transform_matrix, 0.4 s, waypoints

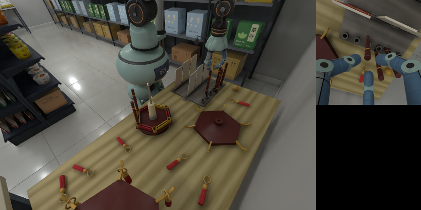R 357 63 183, 0 0 -100, 26 97 0, 28, tips 0 -22 146, 19 11 146, -19 11 146. Base. Camera 544 -612 562, -47 55 -69, 81 59 -8
matrix: -0.966 0.259 -0.003 0.357 0.259 0.966 -0.001 0.063 0.003 -0.002 -1.000 0.183; gripper: 0.028; thumb: 0.000 -0.022 0.146; index: 0.019 0.011 0.146; middle: -0.019 0.011 0.146
base: 0.000 0.000 0.000

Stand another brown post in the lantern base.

matrix: -0.966 0.258 0.005 0.357 0.258 0.966 0.004 0.063 -0.004 0.006 -1.000 0.143
